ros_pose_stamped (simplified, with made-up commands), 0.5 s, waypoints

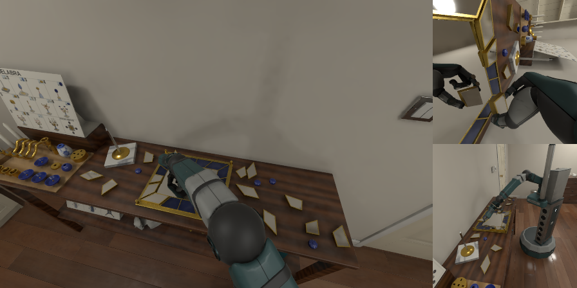R 101 794 863, 54 45 -71, -68 73 -5, 27, tips 15 17 124, 15 73 125, 7 45 63. Base. Head 57 46. Camera -17 241 1514, 38 59 -72, 84 -54 0
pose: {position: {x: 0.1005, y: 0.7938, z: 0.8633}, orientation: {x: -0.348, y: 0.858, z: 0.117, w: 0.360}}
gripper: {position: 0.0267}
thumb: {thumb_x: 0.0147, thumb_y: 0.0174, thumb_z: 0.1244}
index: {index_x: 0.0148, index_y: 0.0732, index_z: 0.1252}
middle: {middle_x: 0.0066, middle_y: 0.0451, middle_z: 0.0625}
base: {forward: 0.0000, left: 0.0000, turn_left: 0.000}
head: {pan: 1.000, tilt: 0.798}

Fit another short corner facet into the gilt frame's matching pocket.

pose: {position: {x: 0.0633, y: 0.8377, z: 0.8543}, orientation: {x: -0.363, y: 0.859, z: 0.115, w: 0.342}}
gripper: {position: 0.0114}
thumb: {thumb_x: 0.0150, thumb_y: 0.0282, thumb_z: 0.1231}
index: {index_x: 0.0160, index_y: 0.0625, index_z: 0.1233}
middle: {middle_x: 0.0067, middle_y: 0.0442, middle_z: 0.0634}
base: {forward: 0.0000, left: 0.0000, turn_left: 0.001}
head: {pan: 0.999, tilt: 0.798}
